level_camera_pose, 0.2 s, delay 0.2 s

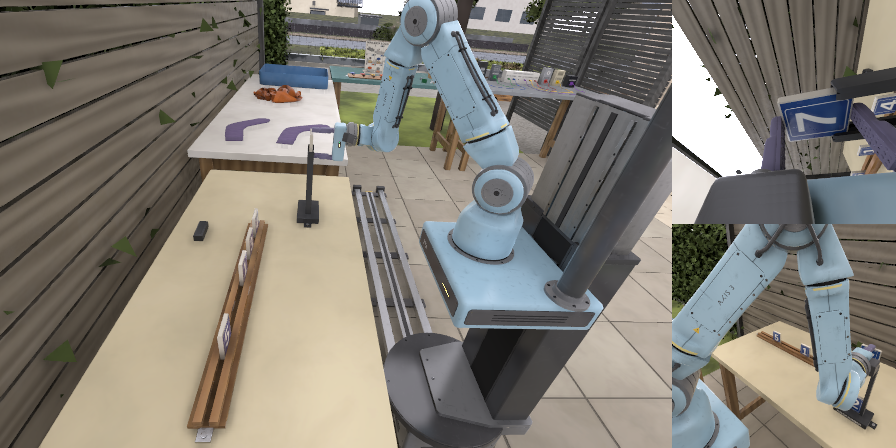R -32 320 979, -100 -2 -6, -2 100 0, 65. Camera 596, 4 54 84, 100 -8 0
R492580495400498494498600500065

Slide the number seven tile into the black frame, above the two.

R492594495400498494498600500056
